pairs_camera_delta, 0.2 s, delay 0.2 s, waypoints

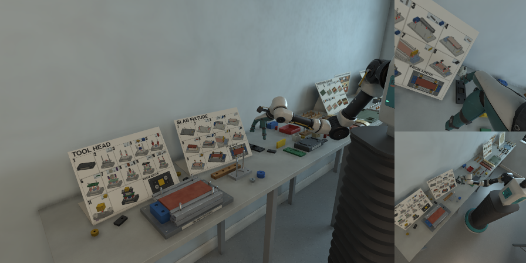R 344 13 1427, -10 93 35, -37 -36 86, 96, tips 15 -12 123, 24 106 124, 6 106 125, -10 40 66, -21 39 60. Base. Camera 664, -4 -94 -35

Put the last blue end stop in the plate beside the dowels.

position x=+1 y=-1 z=-1 rotation rx=+0.1 ry=+0.0 rz=+0.0 thumb thumb_x=+0 thumb_y=+0 thumb_z=+0 index index_x=+0 index_y=+0 index_z=+0 middle middle_x=+0 middle_y=+0 middle_z=+0 ring ring_x=+0 ring_y=+0 ring_z=+0 little little_x=+0 little_y=+0 little_z=+0 | base forward=-39 left=-65 turn_left=-1.7
